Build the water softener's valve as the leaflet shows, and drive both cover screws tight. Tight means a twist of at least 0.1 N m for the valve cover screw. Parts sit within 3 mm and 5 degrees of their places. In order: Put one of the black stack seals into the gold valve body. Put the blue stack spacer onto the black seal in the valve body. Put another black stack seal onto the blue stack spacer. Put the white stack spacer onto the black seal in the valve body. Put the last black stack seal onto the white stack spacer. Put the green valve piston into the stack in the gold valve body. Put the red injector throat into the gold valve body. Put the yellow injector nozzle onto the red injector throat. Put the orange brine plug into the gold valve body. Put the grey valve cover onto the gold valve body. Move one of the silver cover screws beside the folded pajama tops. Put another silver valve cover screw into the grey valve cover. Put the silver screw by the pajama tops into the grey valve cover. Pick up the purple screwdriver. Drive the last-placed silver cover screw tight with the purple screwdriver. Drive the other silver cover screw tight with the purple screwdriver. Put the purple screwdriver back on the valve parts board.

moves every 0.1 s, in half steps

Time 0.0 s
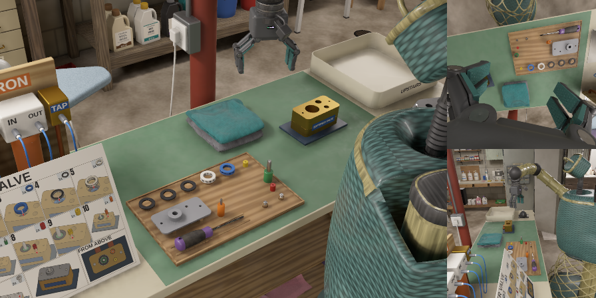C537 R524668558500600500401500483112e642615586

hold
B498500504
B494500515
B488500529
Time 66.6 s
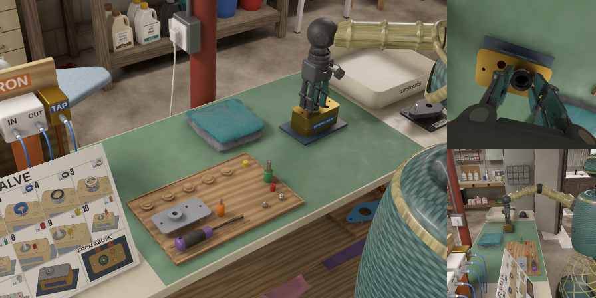C537 R569733624500600500421500438040e686670597

R498504498
R498506498
R500504500
R500502500
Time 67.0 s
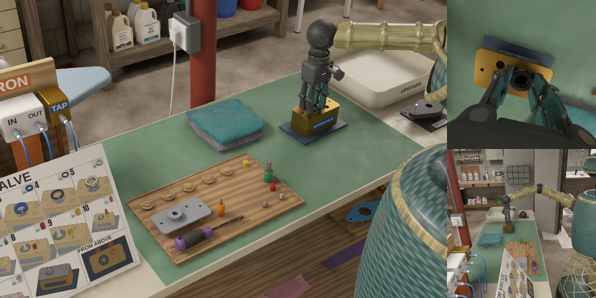C537 R569734624500600500421500438040e686670597

R500500500500500500510
hold
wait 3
R498500498
hold
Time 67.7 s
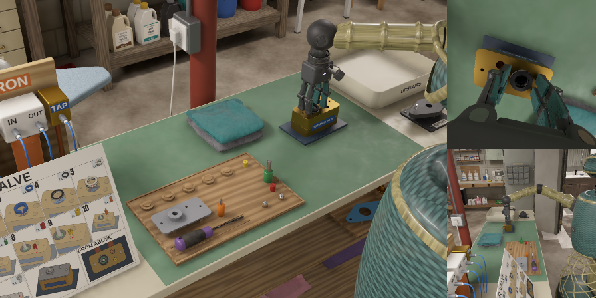C537 R569735624500600500421500438051e686671597

hold
hold
R500490498
R500482498500500500477
R500484498
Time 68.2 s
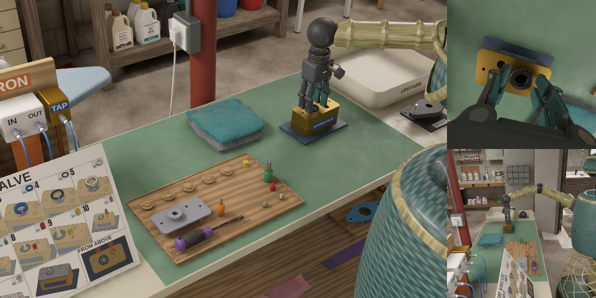C537 R569732624500600500421500438044e686670597

hold
hold
R498500500
R498502500
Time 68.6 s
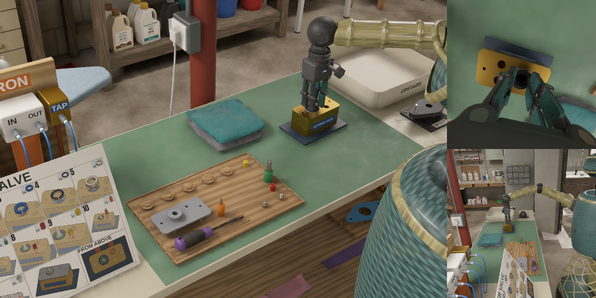C537 R569732624500600500421500438028e686670597

R498506498
R500512498
R500518500
R500522500
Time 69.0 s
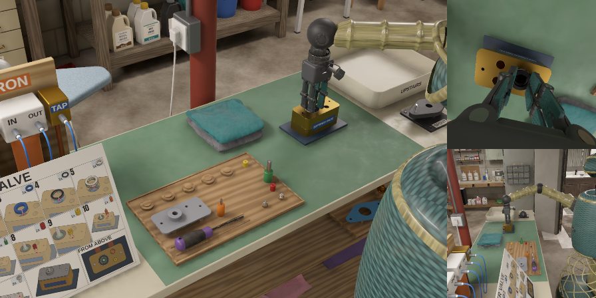C537 R569733624499600500421500438028e686670597

R500530500
R500538500
R502544500
R502546500
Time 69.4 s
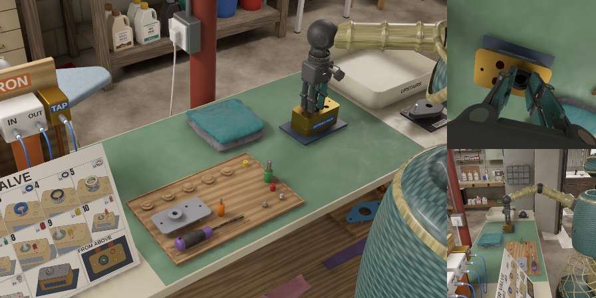C537 R569734624499600501421500438028e686670597

R502548500
hold
hold
R502538500
R500530500
